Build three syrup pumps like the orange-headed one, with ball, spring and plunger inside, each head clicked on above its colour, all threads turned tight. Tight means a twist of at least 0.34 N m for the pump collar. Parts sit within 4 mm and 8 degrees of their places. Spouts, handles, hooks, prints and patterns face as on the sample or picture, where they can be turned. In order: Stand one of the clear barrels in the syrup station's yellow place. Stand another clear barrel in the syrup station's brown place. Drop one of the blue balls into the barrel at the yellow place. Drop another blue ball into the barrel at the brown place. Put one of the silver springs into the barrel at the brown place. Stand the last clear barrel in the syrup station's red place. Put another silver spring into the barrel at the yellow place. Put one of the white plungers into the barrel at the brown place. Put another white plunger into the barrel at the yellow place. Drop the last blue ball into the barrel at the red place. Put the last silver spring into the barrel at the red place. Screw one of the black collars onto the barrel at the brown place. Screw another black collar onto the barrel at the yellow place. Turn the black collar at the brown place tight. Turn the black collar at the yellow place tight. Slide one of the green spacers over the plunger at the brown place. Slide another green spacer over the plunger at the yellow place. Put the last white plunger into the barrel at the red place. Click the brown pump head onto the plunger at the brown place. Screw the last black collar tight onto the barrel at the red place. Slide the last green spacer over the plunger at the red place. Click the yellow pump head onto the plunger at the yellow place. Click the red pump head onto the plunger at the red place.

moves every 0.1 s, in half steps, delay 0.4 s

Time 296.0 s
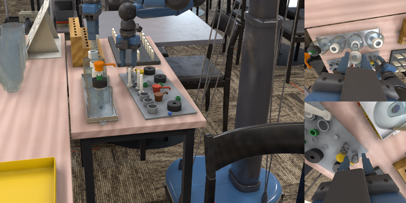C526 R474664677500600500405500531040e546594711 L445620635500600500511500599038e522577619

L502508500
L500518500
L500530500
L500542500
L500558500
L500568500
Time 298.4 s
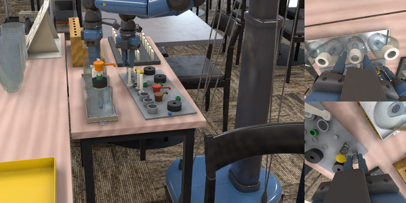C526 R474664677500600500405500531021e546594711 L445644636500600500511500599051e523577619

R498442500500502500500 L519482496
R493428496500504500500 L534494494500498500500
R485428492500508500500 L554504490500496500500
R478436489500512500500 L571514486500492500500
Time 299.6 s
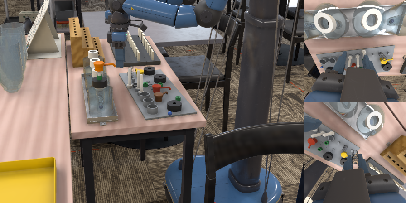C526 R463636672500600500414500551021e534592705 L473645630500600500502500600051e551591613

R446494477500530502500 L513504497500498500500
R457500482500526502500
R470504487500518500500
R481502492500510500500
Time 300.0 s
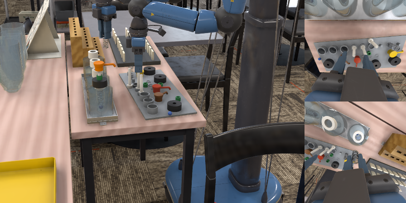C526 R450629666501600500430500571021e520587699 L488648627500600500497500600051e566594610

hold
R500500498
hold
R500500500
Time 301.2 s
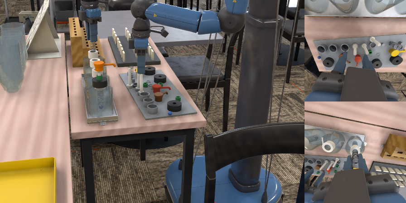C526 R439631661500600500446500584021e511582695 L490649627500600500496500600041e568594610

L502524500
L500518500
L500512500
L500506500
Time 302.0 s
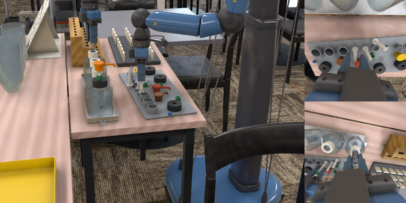C526 R439632661500600500446500584021e511583695 L490658627500600500496500600029e568594610

R500516500
R502520500
R502522500
R500528500
R500528500
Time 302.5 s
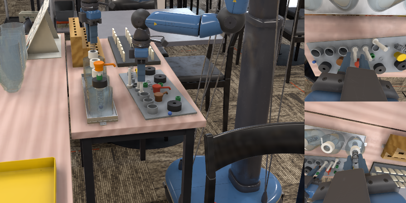C526 R439633661500600500446500584021e511583695 L490658626500600500496500600029e568594610

R500522500
R500514500
hold
hold
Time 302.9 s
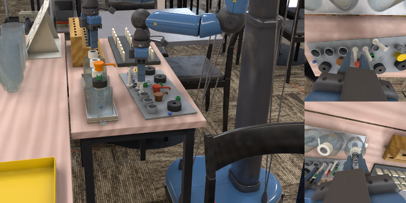C526 R439638661500600500446500584021e512583695 L490658626500600500496500600029e568594610

hold
hold
R500500500500500500512 L500498500498500500471
hold
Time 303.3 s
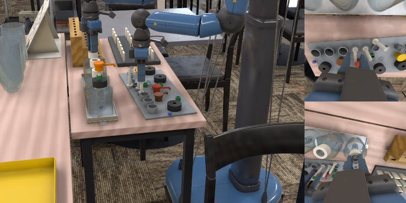C526 R439642661500600500446500584021e512583695 L490658626500600500496500600029e568594610

L500500500
hold
hold
hold
hold
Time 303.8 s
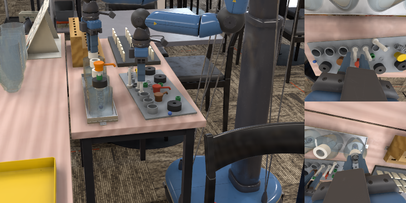C526 R439642661500600500446500584021e512583695 L490658626500600500496500600029e568594610

hold
hold
hold
hold
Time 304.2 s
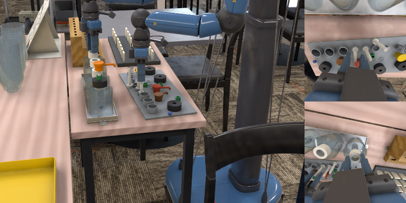C526 R439642661500600500446500584033e512583695 L490658626500600500496500600029e568594610

L500496500
L500492500
L500482500
R502498500 L500468500
R502496500 L496450499
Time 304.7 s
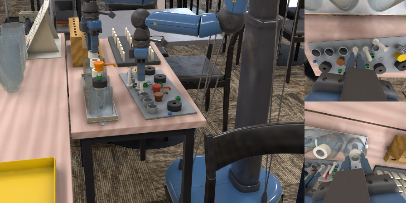C526 R439642661500600500446500584033e512583695 L490658626500600500496500600010e568594610

R500492500 L491436496
R500486498 L479430491500502498500
R505482497 L466432486500504498500
R516486493 L447436479500506500500
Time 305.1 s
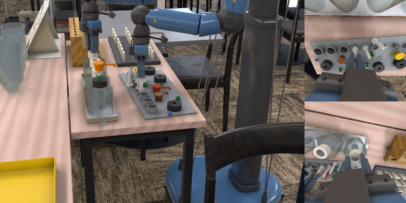C526 R439641661500600500446500584033e512583695 L490654626500600500496500600010e568594610

R526494486 L434440474500506500500
R542502477 L427444471500506500500
R561506469 L423450468500508500500
R573512462 L421458467500508500500
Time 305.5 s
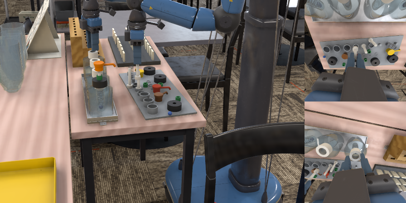C526 R440639661500600500446500584033e512583695 L485639624500600500498500600010e563593610

R581518459 L423468468500508502500
R584522458 L431484471498508501500
R584522456 L440496476498506500500
R584524456 L457502482500504500500
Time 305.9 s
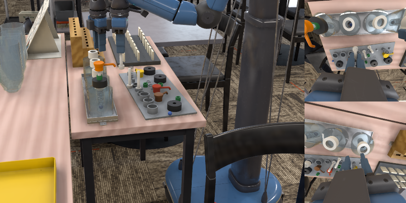C526 R449639656500600500446500584033e519586695 L469627618500600500503500600010e546590611

R581524459 L474502490
R572520465 L489502495
R558514470 L498498500500500502500
R542510479 L502498500
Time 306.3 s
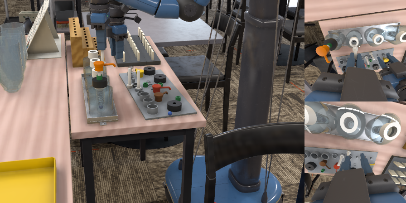C526 R468643646500600500446500584033e530590696 L454623612501600500509500600010e531583610

R526506487
R512504494
hold
hold
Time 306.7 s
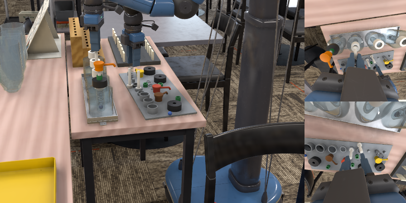C526 R483648638500600500446500584033e537592698 L450623610500600500510500600010e528582609

hold
R500506500 L500506500
R500514500 L500514500
R500522500 L502516500
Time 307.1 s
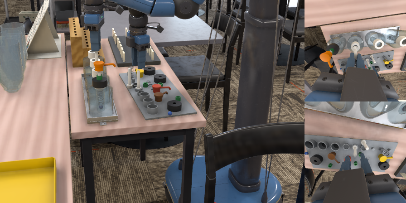C526 R487649637500600500446500584033e538592698 L450623610500600500510500600010e528582609

R500526500 L500514500
R500526500 L500518500
R500524500 L500526500
R500518500 L502534500
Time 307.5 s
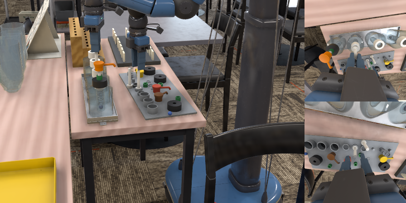C526 R487650637500600500446500584033e538592698 L450625610500600500510500600010e528582609

R500512500 L502536500
L500530500
L500522500
R500500500
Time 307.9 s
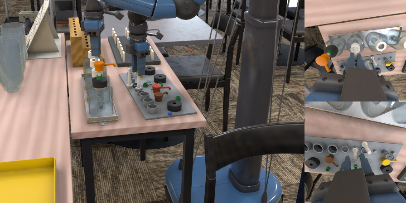C526 R487656637500600500446500584033e538592698 L450629610500600500510500600010e529582609

L502508500
hold
hold
R498500500500502500467 L500508500500500500523
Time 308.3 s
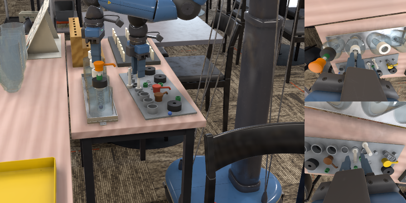C526 R487658637500600500446500584033e538592697 L450635610500600500510500600010e529582609

hold
hold
hold
L500498500
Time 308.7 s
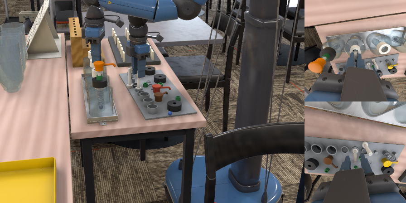C526 R487658637500600500447500585033e538592697 L450635610500600500510500600010e530583609

hold
hold
R500496500
R500490500
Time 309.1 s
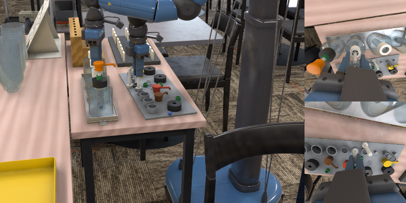C526 R487658637500600500447500585010e538592697 L450636610500600500510500600033e530583609

R500478500
R500464500 L500498500
R497442503 L500494500
R493424504 L500490500
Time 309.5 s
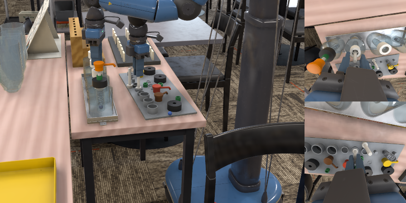C526 R487657637500600500447500585010e538592697 L450636610500600500510500600033e530583609

R484416509 L500478500
R476414513 L502466500
R465428517 L508464500500498498500
R456446523 L517474498500494498500
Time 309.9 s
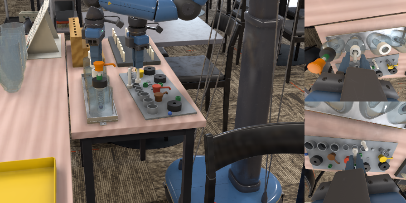C526 R486647637500600500447500585010e538592698 L450635610500600500510500600033e530583609

R439462531500502500500 L532492495500490500500
R425472538 L551510491500484500500
R418480544 L571528486500476500500
R413484547502502500500 L584538483500472500500
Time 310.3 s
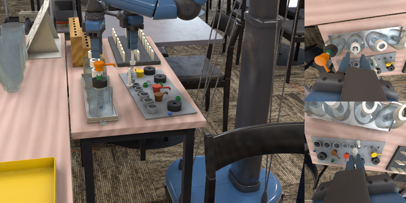C526 R480630640500600500447500585010e535591696 L451628610500600500509500600033e530583609

R411488545 L591544478500470500500
R414492544500502502500 L592546474500468500500
R425496540500502502500 L592548468500468498500
R437498533 L590546466500468500500
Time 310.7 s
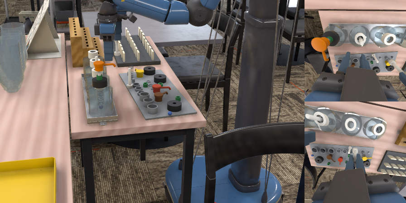C526 R463624649501600499448501585010e526588694 L464632608500600500494500600033e540588608

R456500523 L589546461500468500500
R474500514 L590546457500468500500
R488500507 L587546455500468500500
L583546452498468500500
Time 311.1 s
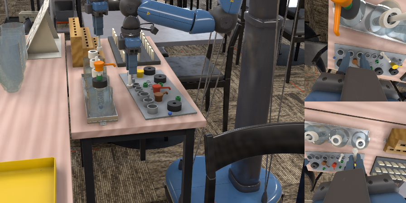C526 R445623658500600499449501586010e515584694 L485642601500600500470500595033e561593607

L572540455499472498500
L559534460500476498500
L542524471500484500500
L527516482498490500500
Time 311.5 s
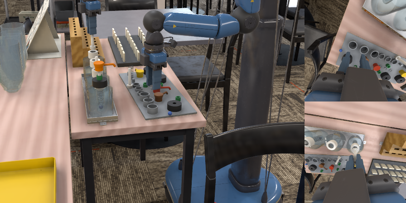C526 R439623661500600500449500586010e510582694 L504652592500600500447499585033e580594609

L511506490
hold
L500500500500500500500
hold
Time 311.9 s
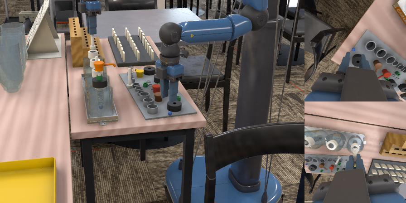C526 R439623661500600500449500586010e510582694 L516659584500600501434499575033e589593614

R500500500
R500506500 L500506500
R500514500 L500514502
R500514500 L500520502
R500514500 L500526500
R500520500 L500534500
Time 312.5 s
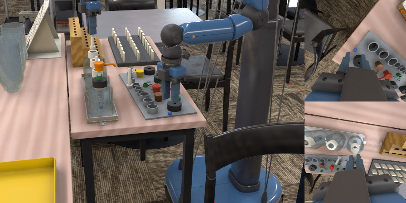C526 R439623661500600500449500586010e510582694 L517660583500600500433500574033e589593615

R500526500 L502538500
R500532500 L500534500
R500536500 L500526500
R500530500 L500518502
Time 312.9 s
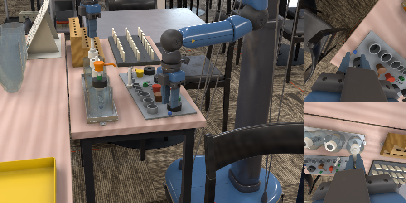C526 R439627661500600500449500586010e511582695 L517665583500600500433500574033e589593615

R500520500 L498512500
R500510500 L500506500
hold
R502506500500502500500
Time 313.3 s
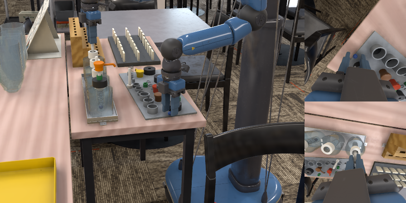C526 R439633661500600500449500586010e511583695 L517672583500600500433500574033e588593614

hold
R500506500 L498500500
hold
hold
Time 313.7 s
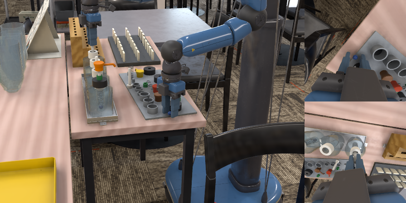C526 R439635661500600500450500586010e511583695 L517674583500600500433500574033e587593614

L498500500
hold
hold
L498500500
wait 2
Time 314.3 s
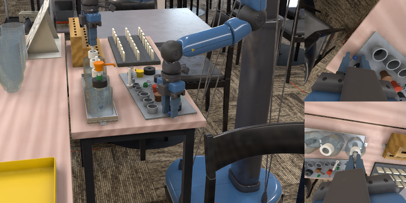C526 R439635661500600500450500587010e511583695 L517674583500600500433500574033e587593614

R500506500500500500530 L500500500500500500479
hold
hold
hold
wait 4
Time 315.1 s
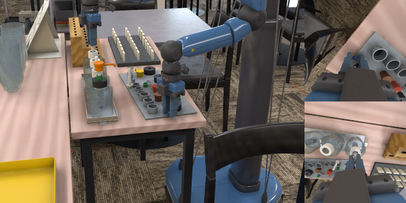C526 R439635661500600500450500587014e511583695 L517674583500600500433500574019e587593614

R502496500 L500496500
R500494500 L500494502
R500484500 L498484501
R500468500 L497468503
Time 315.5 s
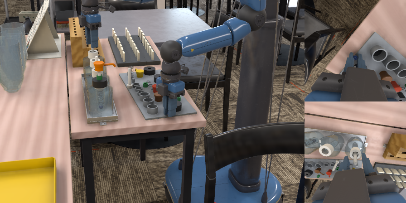C526 R439636661500600500450500587040e511583695 L516674583500600500433500574014e587593614

R504458501 L492458508500502500500
R508460502 L480452514500506500500
R522472503 L465454525500510500500
R537488507500498500500 L448460537500514500500
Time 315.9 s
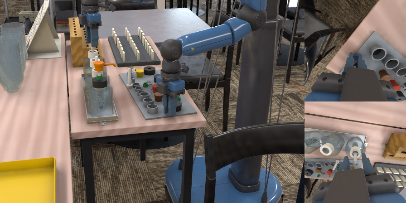C526 R439634661500600500450500587040e511583695 L516672583500600500433500574014e587593614

R547508509 L436464547500518500500
R553530508500498498500 L426466553500520500500
R559550510 L423468556500522498500
R567564512 L423468558502522499500
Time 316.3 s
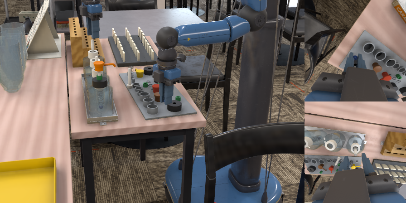C526 R442626661500600500450500587040e512583695 L512662587500600500436500577014e587593612

R573572511500498500500 L423468556502522500500
R575576511 L423468556501522502500
R571570512500498500500 L423468556500522500500
R561560510 L423468556500522500500
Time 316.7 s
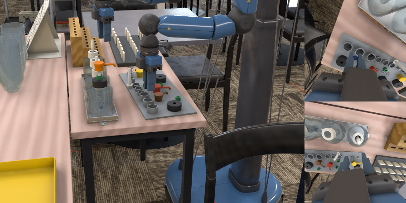C526 R454632663500600500449500586040e523589699 L496654598500600499449501586014e575594608

R548548507 L421468558502522500500
R532534505 L421468558502522500500
R516518502498498500500 L421472556500520500500
R506506501 L421476556500520500500
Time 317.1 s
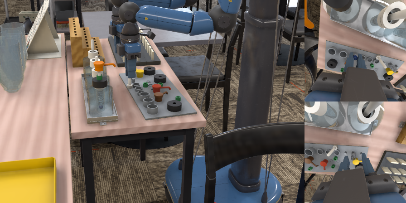C526 R470648666500600500448500585040e539593706 L478647611500600499464501593014e558593609

R502500500500500500500 L428482553502520500500
L438490547501518502500
L453500534500514502500
R500498500 L468504523500510500500
